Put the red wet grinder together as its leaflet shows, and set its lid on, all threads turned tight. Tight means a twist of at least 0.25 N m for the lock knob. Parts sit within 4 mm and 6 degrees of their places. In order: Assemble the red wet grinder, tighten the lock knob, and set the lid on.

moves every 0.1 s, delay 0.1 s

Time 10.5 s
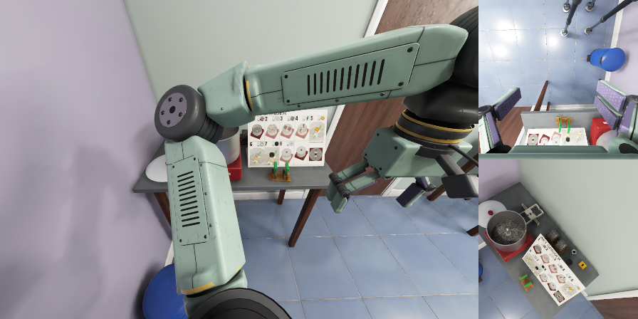C538 R563562297500600500400500501120e480530319

hold
B502499502
B506495506
B512489512
B518483518
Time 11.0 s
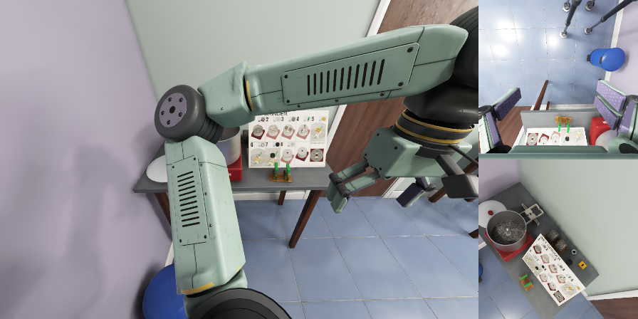C538 R563562297500600500400500501120e480530319

B524478524
B530474529
B535470534
B540466538
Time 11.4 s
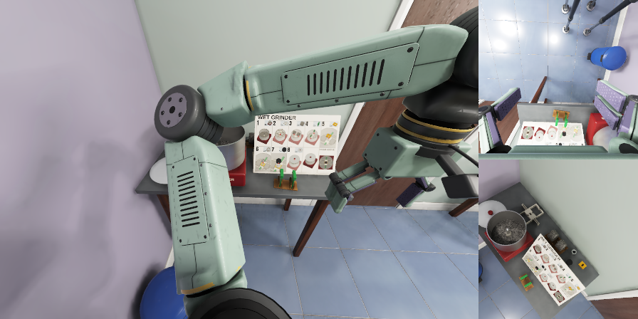C538 R563562297500600500400500501120e480530319

B543463542
B547461545
B550459548
B551458548
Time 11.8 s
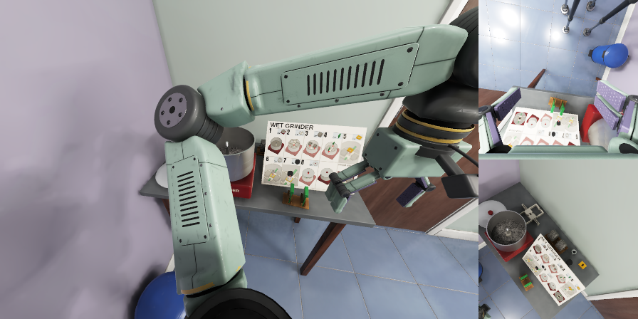C538 R563562297500600500400500501120e480530319

B552457550
B552457551
B551458550
B550459548
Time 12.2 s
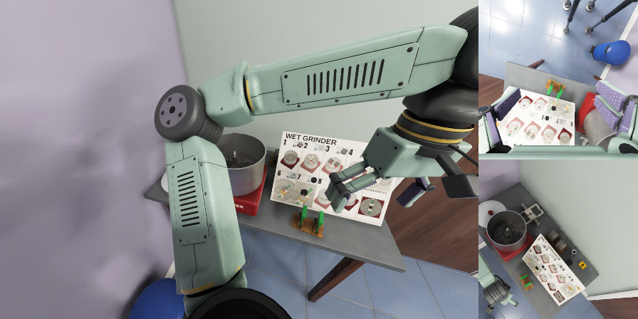C538 R563562297500600500400500501120e480530319

B545462544
B543463541
B538467537
B534471533
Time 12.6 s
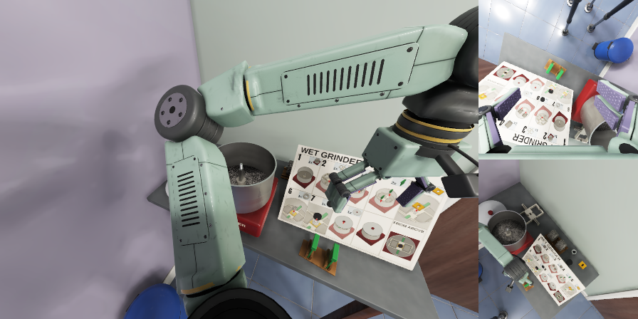C538 R563562297500600500400500501120e480530319

B528476528
B522481522
B517485517
B511490511
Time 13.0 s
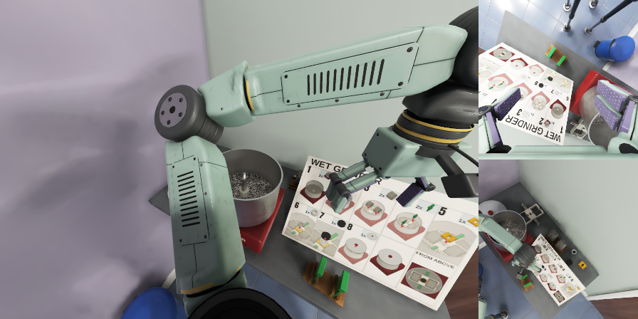C538 R563562297500600500400500501120e480530319

hold
hold
hold
R506501508500498500460 B501500500
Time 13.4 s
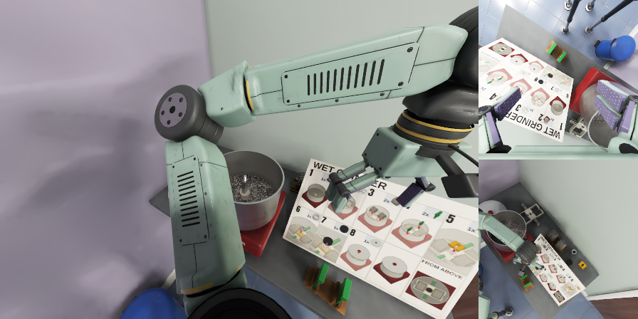C538 R563562297500600500400500501120e480530319

R512503519500497500460
R515503531500495500460
R512503540500494500460
R502503548500492500463
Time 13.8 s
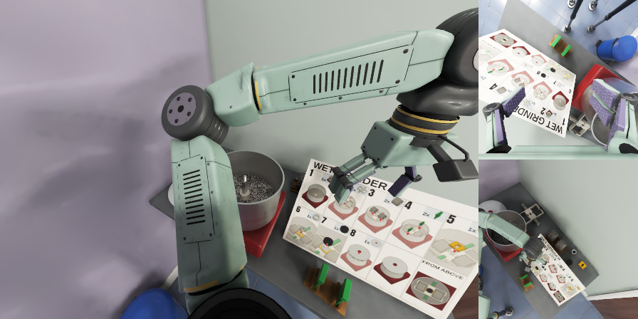C538 R567563306500600500400500496105e482531320

R491504553500492500500
R478503553501491500500
R469502547501491499500e473508496
R461501543501491500500
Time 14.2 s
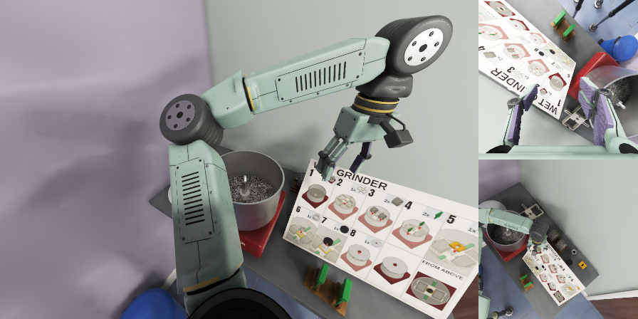C538 R560564328500600499402500483072e476535321

R456500540501491500500
R455500537501491500500
R453500535501491500500
R453500534500492500500
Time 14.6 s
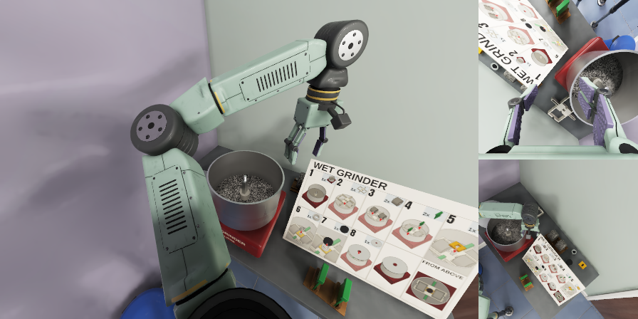C538 R545564342500600500404500472072e467538319

R452500533500492501500
R453501532500491501500
R453501532500491501500e479497484
R453501532501491500500e482491482
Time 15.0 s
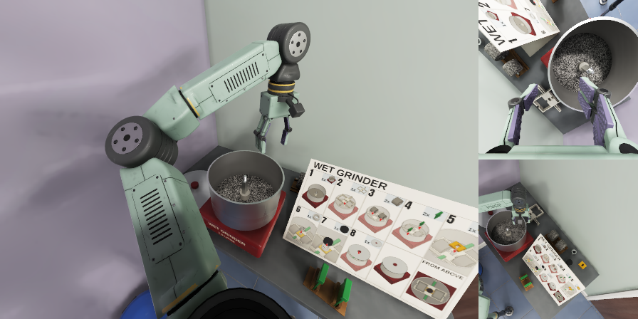C538 R523564358500600499409500459072e454542313

R453501533501491500500e485494485
R454502535501492500500
R455503537500492501500
R459505538500492501500
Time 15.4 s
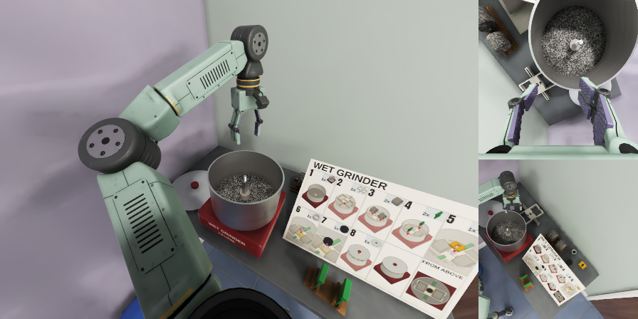C538 R504565372501600499414500448072e450541310

R464506540501491501500
R476508541501492501500
R490511542501493501500
R510518540501493501500
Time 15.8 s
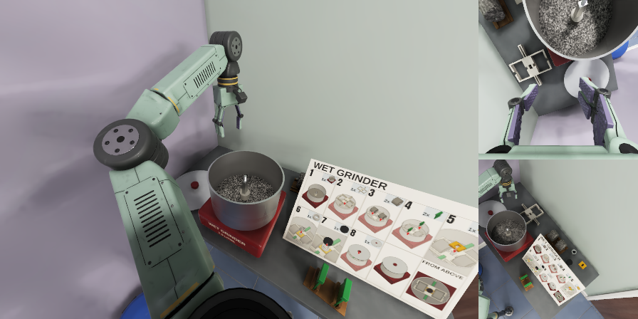C538 R493568388500600499421500439072e455543315

R524525537501492500500
R534532530501492500500
R537537524501492501500
R537543519501491501500
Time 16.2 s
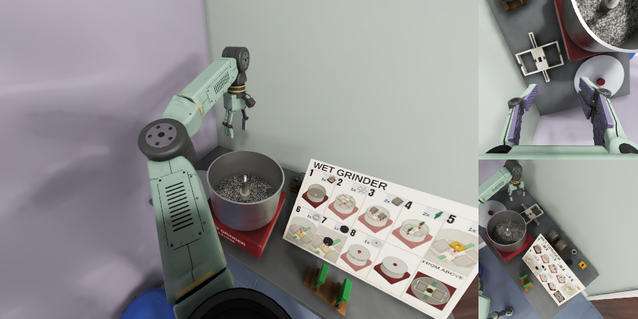C538 R503580401500600499428499430072e467549324

R533547514501491500500
R528550510501492500500
R524550507501492500500
R514533504
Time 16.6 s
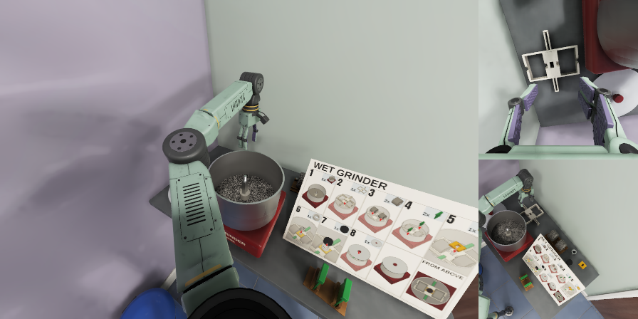C538 R514597405499600500436499423072e471555328

R505512501
R501500499500500499500
hold
hold
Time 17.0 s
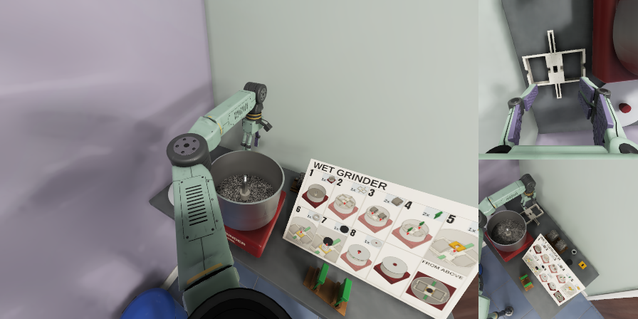C538 R516603406500600500439500421072e472560329

Re500489497
Re502478495
Re504472493
Re506473493
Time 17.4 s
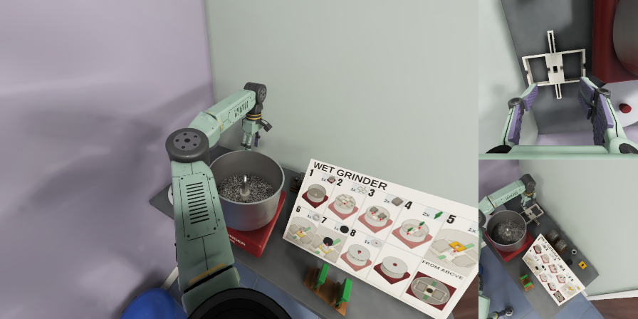C538 R516603406500600500439500421072e472556328

Re508474493
Re509475493
Re511476494
Re513478494
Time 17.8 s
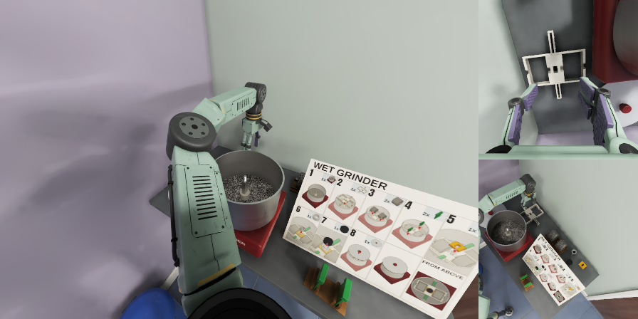C538 R516603406500600500439500421072e475545326

Re514480494
hold
Re505493498
hold
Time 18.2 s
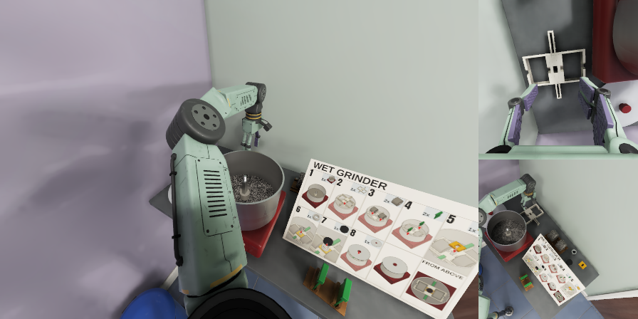C538 R516603406500600500439500421072e480537323

hold
hold
R504521501500497500500e494515506
R507541502500494500500e489530512
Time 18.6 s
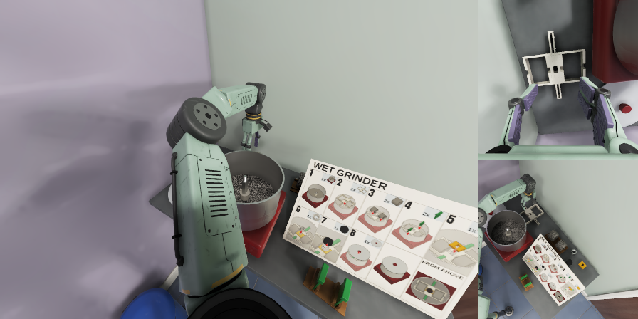C538 R516603406500600500439500421072e480537323

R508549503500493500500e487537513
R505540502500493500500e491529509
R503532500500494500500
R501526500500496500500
